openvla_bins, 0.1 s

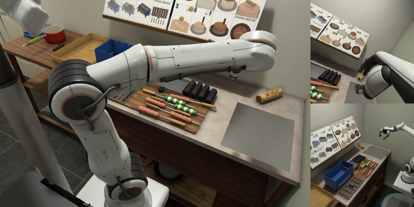R 301 -126 811, 3 42 91, 56 -76 33, 43, tips 21 34 176, 34 99 178, 9 99 177, -14 57 94, -30 55 84. Base. Camera 1678, 3 -75 -66

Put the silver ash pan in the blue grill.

119 118 142 129 127 128 82 128 128 128 128 128 128 128 128 128 128 128 128 128 128 128 128 128 128
